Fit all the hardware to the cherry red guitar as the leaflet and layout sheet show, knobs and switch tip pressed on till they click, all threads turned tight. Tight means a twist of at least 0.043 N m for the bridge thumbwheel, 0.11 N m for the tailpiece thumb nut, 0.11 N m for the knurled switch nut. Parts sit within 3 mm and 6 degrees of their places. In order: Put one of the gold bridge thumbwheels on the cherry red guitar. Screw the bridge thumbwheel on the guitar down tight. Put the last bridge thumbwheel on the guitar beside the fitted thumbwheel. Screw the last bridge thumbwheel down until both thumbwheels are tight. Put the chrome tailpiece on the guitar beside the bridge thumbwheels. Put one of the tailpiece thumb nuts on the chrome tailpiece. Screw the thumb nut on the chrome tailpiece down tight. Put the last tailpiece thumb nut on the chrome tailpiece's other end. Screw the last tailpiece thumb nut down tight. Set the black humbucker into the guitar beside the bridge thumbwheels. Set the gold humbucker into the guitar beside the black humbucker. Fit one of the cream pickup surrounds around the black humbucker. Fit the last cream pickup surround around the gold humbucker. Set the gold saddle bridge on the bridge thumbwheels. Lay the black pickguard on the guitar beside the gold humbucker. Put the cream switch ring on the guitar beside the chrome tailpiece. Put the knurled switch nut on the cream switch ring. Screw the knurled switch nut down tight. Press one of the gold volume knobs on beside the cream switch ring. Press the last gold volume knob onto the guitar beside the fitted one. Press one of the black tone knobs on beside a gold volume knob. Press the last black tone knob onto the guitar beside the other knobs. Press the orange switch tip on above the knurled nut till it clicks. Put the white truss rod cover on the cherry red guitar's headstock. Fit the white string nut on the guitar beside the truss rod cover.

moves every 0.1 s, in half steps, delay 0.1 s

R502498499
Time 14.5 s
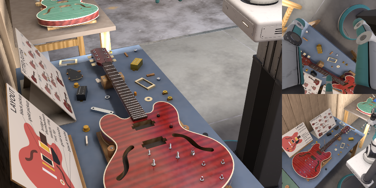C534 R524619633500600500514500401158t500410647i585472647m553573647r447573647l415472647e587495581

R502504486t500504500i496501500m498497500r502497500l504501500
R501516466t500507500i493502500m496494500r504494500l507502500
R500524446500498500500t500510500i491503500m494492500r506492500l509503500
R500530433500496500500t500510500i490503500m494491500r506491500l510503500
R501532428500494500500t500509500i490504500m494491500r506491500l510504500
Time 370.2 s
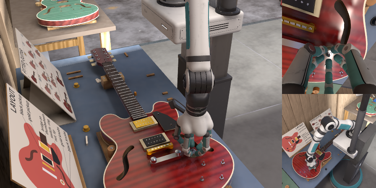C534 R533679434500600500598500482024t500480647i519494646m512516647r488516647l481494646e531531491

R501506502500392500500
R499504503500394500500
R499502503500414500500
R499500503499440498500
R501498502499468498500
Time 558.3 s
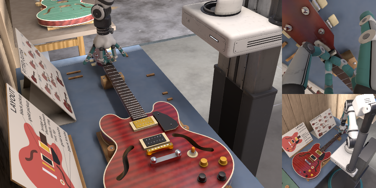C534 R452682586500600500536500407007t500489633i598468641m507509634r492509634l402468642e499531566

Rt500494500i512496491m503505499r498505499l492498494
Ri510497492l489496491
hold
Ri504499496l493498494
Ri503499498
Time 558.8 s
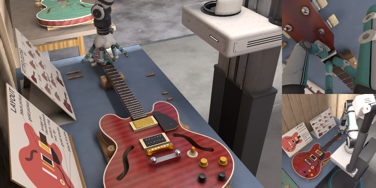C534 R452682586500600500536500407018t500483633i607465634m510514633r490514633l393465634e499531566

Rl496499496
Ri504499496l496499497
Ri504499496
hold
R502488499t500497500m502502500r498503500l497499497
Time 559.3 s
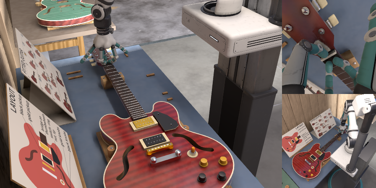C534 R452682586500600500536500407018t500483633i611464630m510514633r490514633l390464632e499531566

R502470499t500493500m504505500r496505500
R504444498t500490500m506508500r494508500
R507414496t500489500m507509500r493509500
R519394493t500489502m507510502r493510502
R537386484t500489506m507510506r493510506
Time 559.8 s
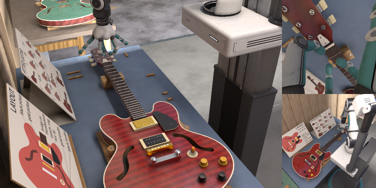C534 R453668586500600501536501407039t500472633i613464629m516522633r484522632l388464629e504523564

R562402473t500489510m506509509r493510511
R588434462t500489511m505507509r495507510
R604466454t500489508m506509508r494508508
R606490453t500489504m507510505r493509504
R588506462t500489501m508511503r492511502
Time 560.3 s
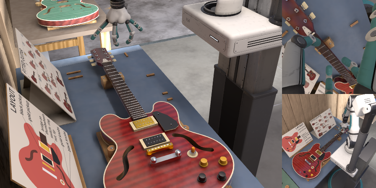C534 R473650577499600501536501407072t500455646i613464629m525535645r475535645l387464629e524504556

R559516475t500489500m508511501r492511501
R531514486t500488500m508510501r492510501
R513508495t500488500m507510500r493510500
Rt500488500m507510500r493510500
Rt500488500m507510500r493510500
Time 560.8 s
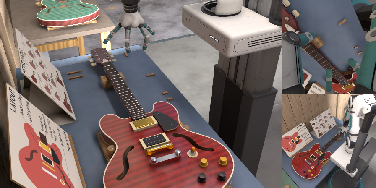C534 R484653572500600501536501407109t500437647i613464629m537550647r463550647l387464629e529501553

Rt500489500m507510500r493510500
Rt500488500m507510500r493510500
Rt500490500m507510500r493510500
Rt500490500m507510500r493510500
R500500500t500490500m507509500r493509500
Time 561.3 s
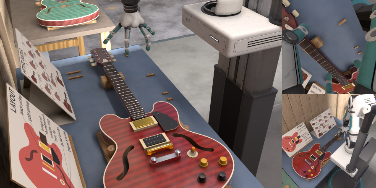C534 R484653572500600500536500407145t500420647i613464629m547565647r453565647l387464629e529501554

Rt500494500
Rt500495500
hold
hold
hold
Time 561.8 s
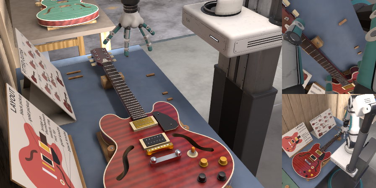C534 R484653572500600500536500407158t500410647i613464629m553573647r447573647l387464629e529501554

hold
hold
hold
hold
hold
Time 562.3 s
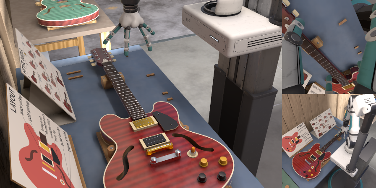C534 R484653572500600500536500407158t500410647i613464629m553573647r447573647l387464629e529501554

hold
hold
hold
hold
hold
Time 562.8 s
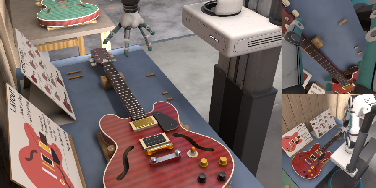C534 R484653572500600500536500407158t500410647i613464629m553573647r447573647l387464629e529501554

done
